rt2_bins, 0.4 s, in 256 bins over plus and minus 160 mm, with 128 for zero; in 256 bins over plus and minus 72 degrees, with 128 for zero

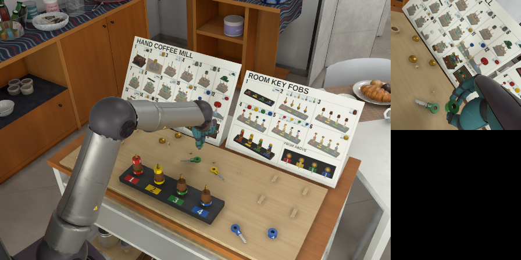R 644 104 926, 0 0 -100, 80 60 0, 18, tips 15 30 124, 23 65 126, 6 62 125, -9 41 58, -21 41 53. Base. Camera -104 -610 1783, 56 55 -61, 69 -72 -1

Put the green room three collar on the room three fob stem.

0 63 98 156 128 128 116 245 128 128 128 128 127 127 128 128 128 128 129 127 128 129 127 128 128 128
